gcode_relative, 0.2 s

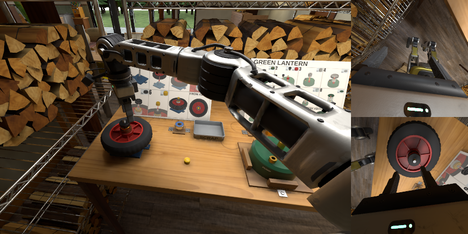R 573 -58 168, -1 0 -100, 100 9 -1, 56. L 257 225 311, 0 0 -100, 0 -100 0, 110. Base. Head -24 37. Camera 119 -35 474, 73 -32 -60, -40 -91 0

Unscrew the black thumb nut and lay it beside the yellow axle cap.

T1 G91 G1 X12.1 Y12.7 Z-17.9 A-0.2 B-0.2 C-16.4 S55.9
